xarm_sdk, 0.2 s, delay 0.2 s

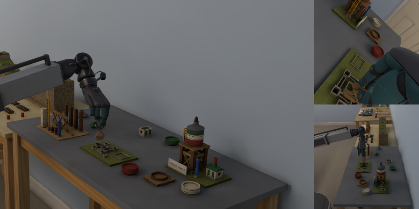R 728 -181 102, 0 1 -100, -9 -100 -1, 1, tips 15 39 122, 23 56 121, 6 54 122, -8 29 64, -17 31 56. Base. Camera -337 -1490 678, 69 67 -28, 70 -71 5
arm.set_servo_cartesian([728.1, -180.7, 102.4, -179.7, 0.1, -5.0])
arm.set_gripper_position(9)
arm.move_thumb(15.0, 38.9, 122.1)
arm.move_index(23.3, 55.5, 121.3)
arm.move_middle(6.4, 54.4, 122.4)
arm.move_ring(-7.7, 29.1, 63.7)
arm.move_little(-17.2, 31.1, 56.2)
base.move(0.0, 0.0, 0.0)

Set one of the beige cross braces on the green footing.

arm.set_servo_cartesian([727.7, -184.7, 97.5, -179.9, 0.1, -6.3])
arm.set_gripper_position(0)
arm.move_thumb(16.0, 48.1, 118.9)
arm.move_index(22.6, 52.2, 120.3)
arm.move_middle(6.0, 49.2, 120.0)
arm.move_ring(-7.9, 29.3, 62.3)
arm.move_little(-16.8, 31.1, 56.8)
